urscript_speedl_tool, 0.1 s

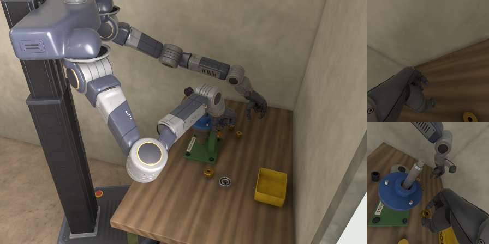R 148 656 871, 0 100 0, 65 0 76, 10, tips 15 29 124, 15 63 126, 7 45 62, -10 42 56, -22 42 51. L 345 743 1091, 0 100 0, -99 0 -12, 21, tips 15 -21 124, 15 -73 126, 6 -43 74, -10 -40 66, -21 -39 59. Base. Camera 821, 1 58 81, 100 -2 0

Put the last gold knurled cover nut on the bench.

speedl(in_tool([-0.124, 0.003, 0.165, 0.00, 0.02, 0.60]), a=5) # right
rq_move(255) # right
set_thumb([0.000, 0.000, 0.000]) # right
set_index([0.000, 0.000, 0.000]) # right
set_middle([0.000, 0.000, 0.000]) # right
set_ring([0.000, 0.000, 0.000]) # right
set_little([0.000, 0.000, 0.000]) # right
speedl(in_tool([0.000, 0.000, 0.000, 0.00, 0.00, 0.00]), a=5) # left
rq_move(198) # left
set_thumb([0.000, 0.000, 0.000]) # left
set_index([0.000, 0.000, 0.000]) # left
set_middle([0.000, 0.000, 0.000]) # left
set_ring([0.000, 0.000, 0.000]) # left
set_little([0.000, 0.000, 0.000]) # left
set_base([0.000, 0.000, 0.00])
